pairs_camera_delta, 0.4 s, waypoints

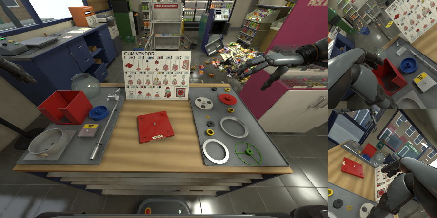R 360 -113 440, -39 58 71, -90 -40 -17, 96, tips 17 -13 122, 29 106 123, 6 107 125, -18 107 121. L -463 -62 331, 0 70 72, -8 72 -69, 92, tips 17 8 123, 28 -100 125, 6 -102 125, -17 -101 121. Base. Head 0 46. Camera 495, 0 -70 -72

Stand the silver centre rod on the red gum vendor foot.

R: position x=+0 y=+0 z=+1 rotation rx=+0.2 ry=+0.4 rz=+0.1 thumb thumb_x=+0 thumb_y=+0 thumb_z=+0 index index_x=+0 index_y=+0 index_z=+0 middle middle_x=+0 middle_y=+0 middle_z=+0 ring ring_x=+0 ring_y=+0 ring_z=+0 | L: position x=+28 y=+25 z=+29 rotation rx=+0.0 ry=+10.5 rz=+10.7 grip=-36 thumb thumb_x=+0 thumb_y=-19 thumb_z=+0 index index_x=-2 index_y=+19 index_z=+0 middle middle_x=+0 middle_y=+20 middle_z=+0 ring ring_x=+2 ring_y=+20 ring_z=+0 | base forward=+0 left=+0 turn_left=+0.0
